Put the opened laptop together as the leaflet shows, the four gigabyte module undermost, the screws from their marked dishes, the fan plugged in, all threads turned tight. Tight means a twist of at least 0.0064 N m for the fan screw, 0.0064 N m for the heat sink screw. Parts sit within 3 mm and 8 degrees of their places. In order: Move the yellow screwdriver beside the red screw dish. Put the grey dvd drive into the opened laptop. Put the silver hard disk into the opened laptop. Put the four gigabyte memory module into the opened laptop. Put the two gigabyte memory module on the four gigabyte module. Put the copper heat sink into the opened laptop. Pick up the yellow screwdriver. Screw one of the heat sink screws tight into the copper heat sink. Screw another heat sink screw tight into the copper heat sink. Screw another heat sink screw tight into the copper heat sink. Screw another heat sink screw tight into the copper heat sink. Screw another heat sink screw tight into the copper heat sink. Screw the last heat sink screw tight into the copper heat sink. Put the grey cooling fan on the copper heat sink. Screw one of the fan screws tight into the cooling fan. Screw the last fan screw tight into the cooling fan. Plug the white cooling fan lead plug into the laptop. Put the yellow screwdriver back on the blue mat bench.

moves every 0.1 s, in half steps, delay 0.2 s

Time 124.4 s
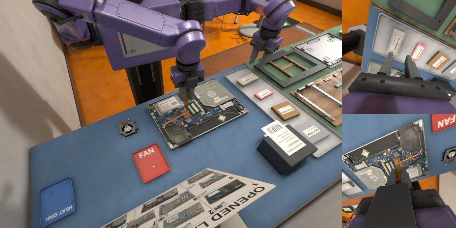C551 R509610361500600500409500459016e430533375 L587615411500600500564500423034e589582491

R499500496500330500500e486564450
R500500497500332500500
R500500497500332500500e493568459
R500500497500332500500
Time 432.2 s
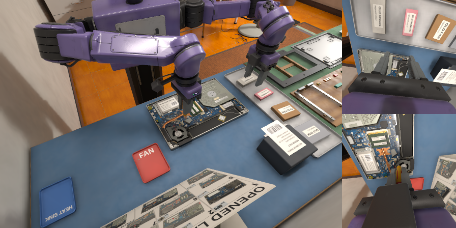C551 R508613350500600500542500409016e425553360 L577615387500600500546500411050e594579467

R500504503500670500500e515446539
R500504503502670499500
R501504502500670500500e523450545
R501504502500672500500
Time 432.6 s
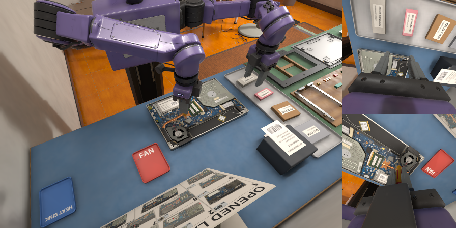C551 R508613350500600500455500411016e427544366 L577615387500600500546500411050e594579467

R503504500501672502500e531456552
R503504500500672500500
R503504500500670500500e531468549
R503504500500670500500
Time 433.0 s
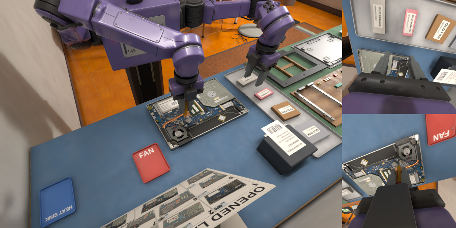C551 R508613350500600500402500480016e430536373 L577615387500600500546500411050e594579467

R502504499500670500500e534476550
R502504499500670500500
R502504499500662500500
R502504499498620501500
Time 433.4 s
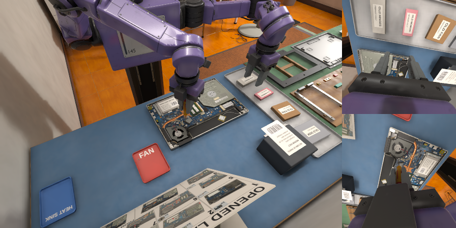C551 R509613350500600500423500564016e435531381 L577615387500600500546500411050e594579467

R500504500498572501500
hold
R500504500
hold
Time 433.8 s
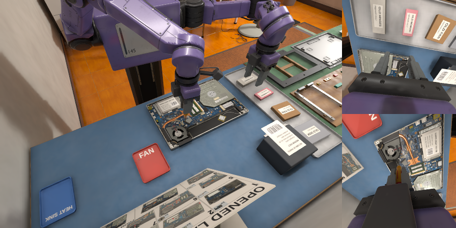C551 R509613350500600500474500597016e440528388 L577615387500600500546500411050e594579467

hold
R500494500500450500500e483504478
R498486501500400500500
R498484501500356500500
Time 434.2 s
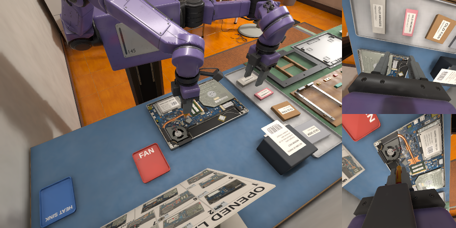C551 R509613350500600500477500597016e441528389 L577615387500600500546500411050e594579467

R496488501502340499500e459522441
R497494502501334502500e460530437
R497498500501332502500
R497498500500332500500
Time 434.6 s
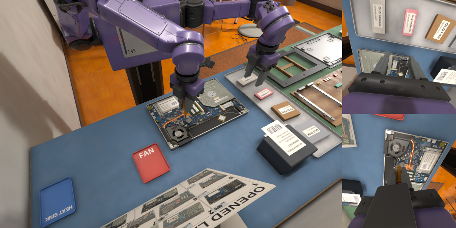C551 R508611350500600500419500559016e436530383 L577615387500600500546500411050e594579467

R497500500500332500500e468544444
R497500500500332500500
R498500497500330500500
R498500497500330500500e477556452
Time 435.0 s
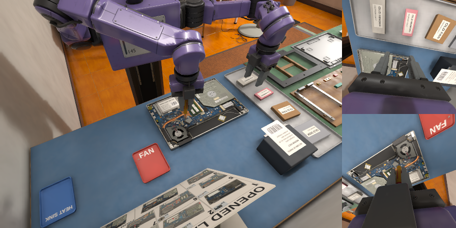C551 R508611351500600500403500474016e430535374 L577615387500600500546500411050e594579467

R498500497500330500500
R499504498500332500500e483564455
R499508496500340500500
R500512497500382500500
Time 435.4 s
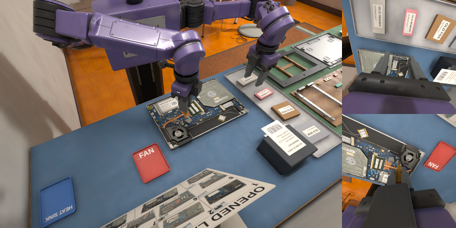C551 R508611350500600500461500408016e426543366 L577615387500600500546500411050e594579467

R500516497500436500500
R500512500500514500500e502502499 L500500500
R500508503500578500500e504478512
R500506503500624500500e509460524
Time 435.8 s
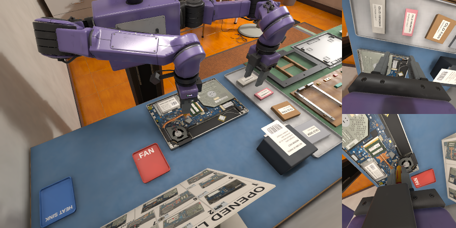C551 R508613350500600500519500402016e425551361 L577615387500600500546500411050e594579467

R500506503500644500500
R501506502500654500500e516450536
R501506502500656500500
R501506502500658500500
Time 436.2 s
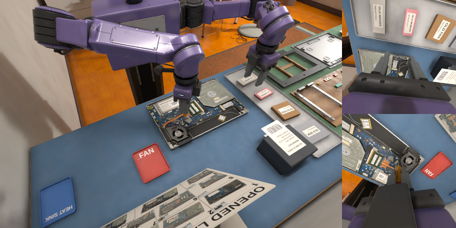C551 R508613350500600500462500408016e426546364 L577615387500600500546500411050e594579467

R501506502500658500500e525454544
R503506500500658500500
R503506500500658500500
R502506499500656500500e531466549
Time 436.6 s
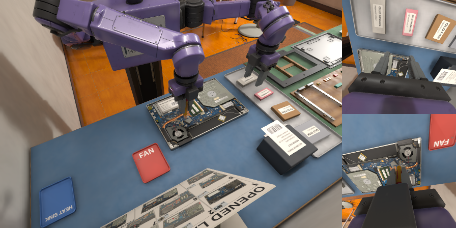C551 R508613350500600500407500464016e429538370 L577615387500600500546500411050e594579467

R502506499500658500500
R502506499500658500500
R502506499500650500500e534476550
R502506499500612500500
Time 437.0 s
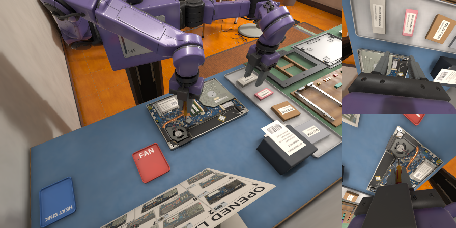C551 R508613350500600500410500543016e433533378 L577615387500600500546500411050e594579467

R500506500500568500500
hold
hold
hold
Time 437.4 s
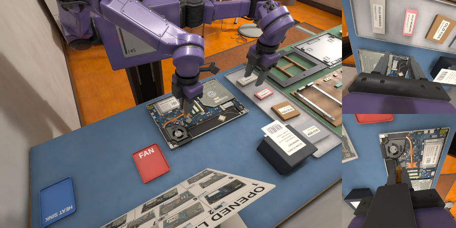C551 R509613350500600499447500585016e437529384 L577615387500600500546500411050e594579467

hold
hold
R498488497500496500500
R492472493500488500500
R478458485500464500500
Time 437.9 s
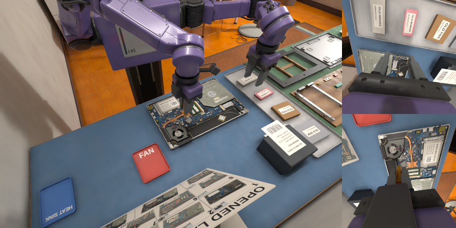C551 R509613350500600499449500586016e437529385 L577615387500600500546500411050e594579467

R463456473500436500500
R445462462501404502500
R434472452501382502500e420512443
R427480446501368502500e411522435
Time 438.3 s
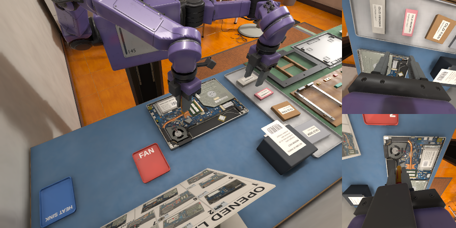C551 R505607348500600499433501574016e434528384 L577615387500600500546500411050e594579467

R423486441501362502500e407532433
R420490441500360500500e409538439
R420494441500358500500e411544442
R420498441500356500500e415550447
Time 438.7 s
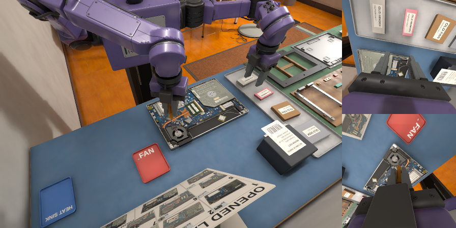C551 R494604340500600500401500514016e421530375 L577615387500600500546500411050e594579467

R420502441500356500500e419554452
R422506439500356500500e423558457
R422508439500358500500e429562462
R426512441498362501500e436562467
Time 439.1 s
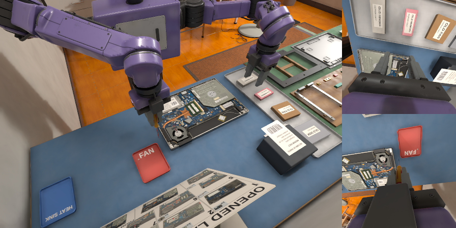C551 R482604331501600500418501442016e408537366 L577615387500600500546500411050e594579467

R430516446498370501500e443560473
R439520451498388501500e453554479
R449526461498408501500e462546484
R466530473498436501500e474538487
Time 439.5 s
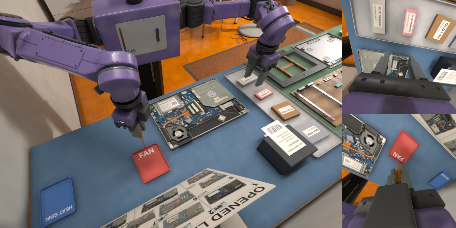C551 R471606322500600500477500403016e397547361 L577615387500600500546500411050e594579467

R480532485500462500500
R491524495
R496516498500492500500
hold
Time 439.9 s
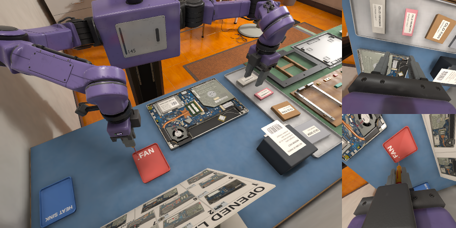C551 R466610318500600500511500401016e392553358 L577615387500600500546500411050e594579467

hold
R500500500
hold
R500500500
R500508500
R500516500
R500520500
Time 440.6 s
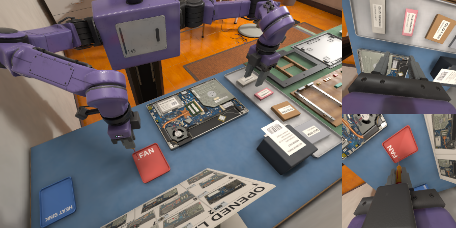C551 R465612318500600500513500401016e392554358 L577615387500600500546500411050e594579467

R502520499
hold
R503504500
R504482502500494500500
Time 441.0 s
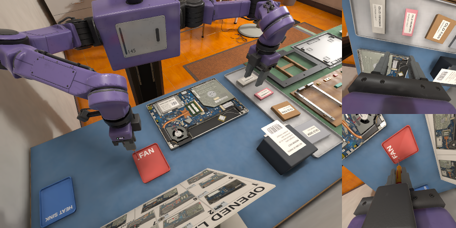C551 R465614318500600500513500401016e392555358 L577615387500600500546500411050e594579467

R508464504500484500500
R519452511500456500500e513494500
R532454518500428500500e522502495
R547460524500396500500e534510491
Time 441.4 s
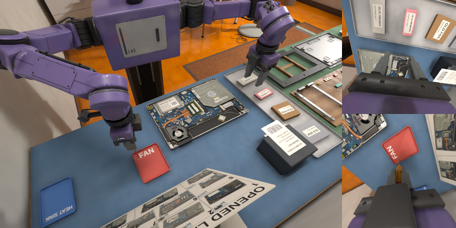C551 R466613318500600500516500401016e392555358 L577615387500600500546500411050e594579467

R558466528500374500500e544516488
R565472530500358500500e549524487
R569478532500352500500e553530486
R570482534500350500500e559534487
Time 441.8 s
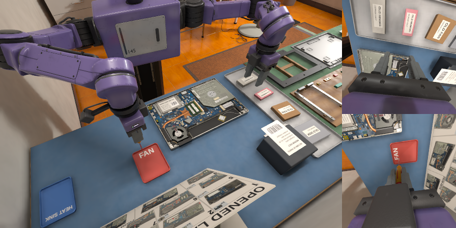C551 R472606321500600500558500418016e396556357 L577615387500600500546500411050e594579467

R570486534500348500500e558536490
R570488537500348500500e558538493
R570492537500348500500e562540495
R570494537500348500500e564542498
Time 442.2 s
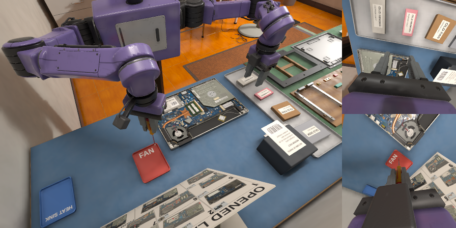C551 R483603326500600500599500484016e405560355 L577615387500600500546500411050e594579467

R570496537500348500500e567546501
R568498538502348499500
R568502538502348499500
R568506538502350499500e571548513
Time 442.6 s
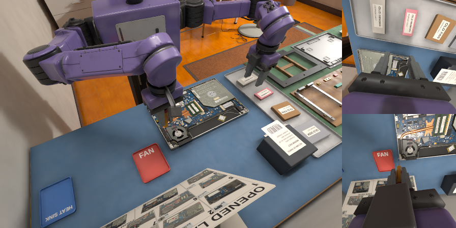C551 R493602331499600500580501560016e415566354 L577615387500600500546500411050e594579467

R565510538500352500500e572554517
R560514534500366500500
R552518530500382500500
R540524522500408500500
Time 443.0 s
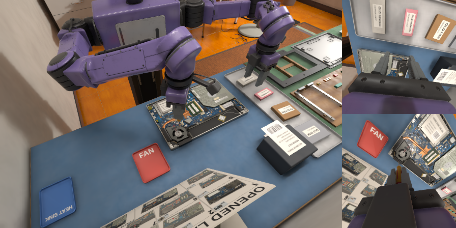C551 R504602337500600500512500599016e426573356 L577615387500600500546500411050e594579467

R528530516499432498500
R516532510499460498500
R508530507
R502520503500492500500
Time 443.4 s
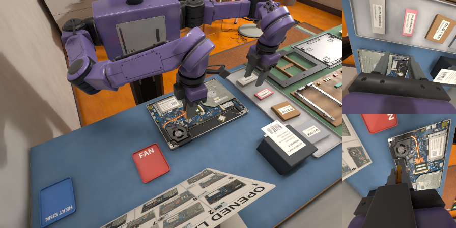C551 R511606341499600500458500591016e434580358 L577615387500600500546500411050e594579467

R501512502
hold
R500502500
hold
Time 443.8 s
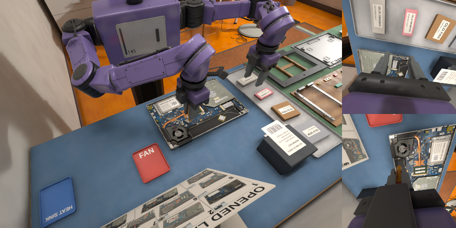C551 R512609342500600500450500587016e435584359 L577615387500600500546500411050e594579467

hold
R500504500
R500508500
R500510500
R500510500
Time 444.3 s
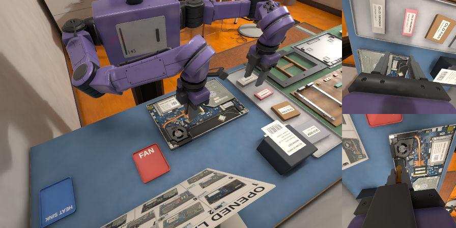C551 R512610341500600500450500587016e435584359 L577615387500600500546500411050e594579467

R499508498
R499508498
hold
R500504500
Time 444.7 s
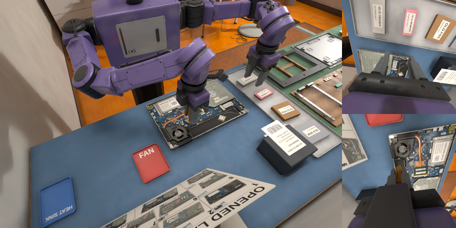C551 R512612341500600500450500587016e435585359 L577615387500600500546500411050e594579467

hold
R498502501
hold
hold
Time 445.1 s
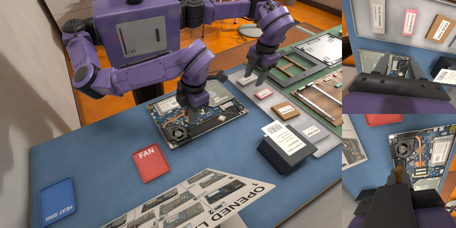C551 R512612341500600500450500587016e435585359 L577615387500600500546500411050e594579467

hold
R500496500
R500494500e502504503
Re502504503
R500498500
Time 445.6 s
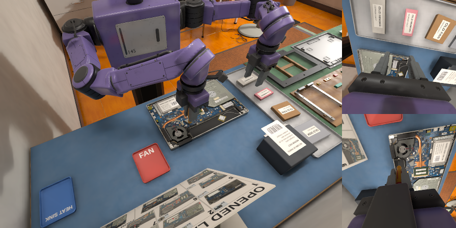C551 R512612341500600500450500587016e435586359 L577615387500600500546500411050e594579467

hold
R500504500
R500504500
R500504500
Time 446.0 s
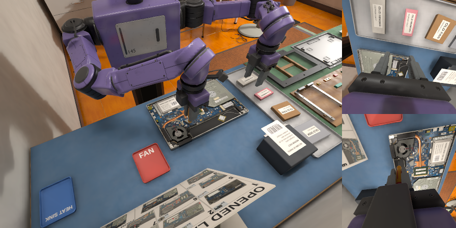C551 R512612341500600500450500587016e435586359 L577615387500600500546500411050e594579467

hold
hold
hold
R500496500
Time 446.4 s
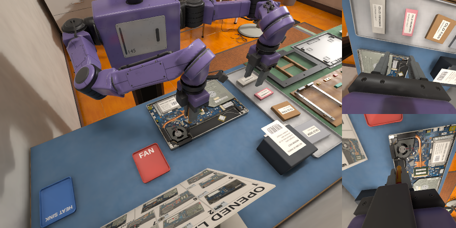C551 R512612341500600500450500587016e435586359 L577615387500600500546500411050e594579467

R500494500
hold
R498498501
R498502501
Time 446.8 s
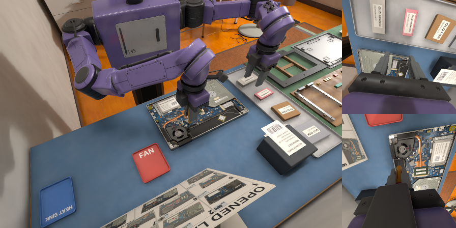C551 R512612341500600500450500587016e435586359 L577615387500600500546500411050e594579467

R500504500
R500504500
R500504500
hold
